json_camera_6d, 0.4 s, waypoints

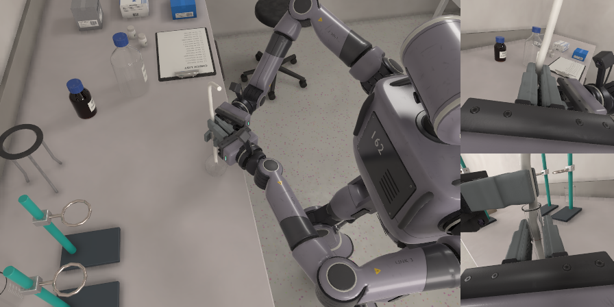R -49 -41 999, -58 64 -50, -81 -46 35, 21. L -42 -79 954, -64 -62 46, 77 -51 38, 8. Camera 951, -1 -59 -80
{"right": {"position": [-0.049, -0.041, 0.999], "rotation": [0.005, -0.608, -0.794, -0.814, -0.463, 0.350], "gripper": 0.021}, "left": {"position": [-0.042, -0.079, 0.954], "rotation": [0.003, -0.596, -0.803, 0.769, -0.512, 0.383], "gripper": 0.008}}

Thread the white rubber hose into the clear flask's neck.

{"right": {"position": [-0.049, -0.042, 0.999], "rotation": [0.005, -0.608, -0.794, -0.814, -0.463, 0.350], "gripper": 0.000}, "left": {"position": [-0.042, -0.079, 0.953], "rotation": [0.003, -0.597, -0.802, 0.768, -0.512, 0.384], "gripper": 0.036}}
